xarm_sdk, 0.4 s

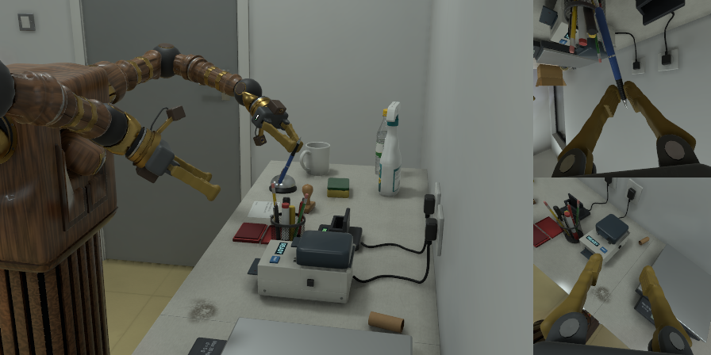R 432 -89 276, 71 38 -59, 48 -88 0, 60. L 526 308 247, 67 -57 -48, 55 81 -20, 8. Camera 776 -1144 655, -20 93 -32, 98 21 -1
right.set_servo_cartesian([432.4, -88.7, 276.0, 179.8, -53.6, 28.5])
right.set_gripper_position(513)
left.set_servo_cartesian([526.0, 307.9, 247.1, -157.0, 58.9, 165.7])
left.set_gripper_position(64)

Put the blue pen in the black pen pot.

right.set_servo_cartesian([432.3, -88.8, 275.9, 179.7, -53.6, 28.6])
left.set_servo_cartesian([498.5, 236.6, 303.5, -167.5, 83.2, 153.7])
left.set_gripper_position(60)
